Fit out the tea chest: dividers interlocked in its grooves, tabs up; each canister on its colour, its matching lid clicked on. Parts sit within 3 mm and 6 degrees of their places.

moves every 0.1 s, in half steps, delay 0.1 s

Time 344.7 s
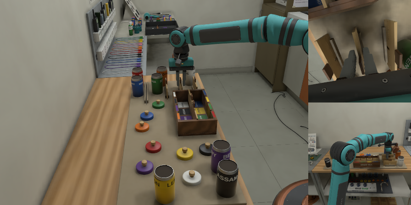C528 R526641550500600500400500498005

hold
hold
R502476498
R502454498
R502430496502492500500
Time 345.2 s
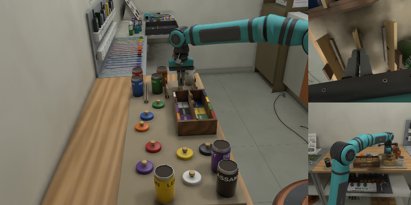C528 R526640550500600500400500498004

R504418492502484500500
R504424486500470500500
R507436480500462500500
R509450475500456500500
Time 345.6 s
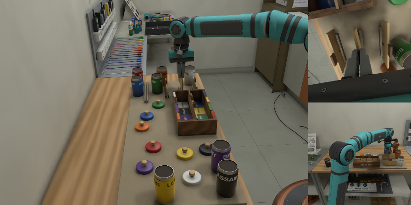C528 R526629550500600500401500490004

R511456469500454500500
R512462464500452500500
R514466460500452500500
R514472456500452500500
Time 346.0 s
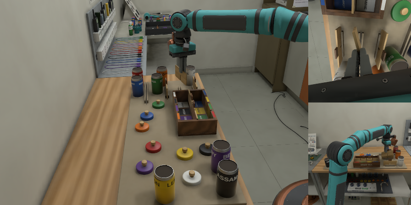C528 R528621545500600500406500465004

R515476454500452500500
R515480451500452500500
R517482451500452500500
R516486452500452500500
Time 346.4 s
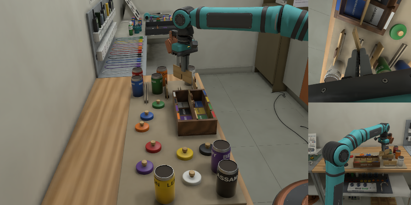C528 R530617537500600500422500438004

R516488450500452500500
R516490449500452500500
R517492450500452500500
R518496451500452500500
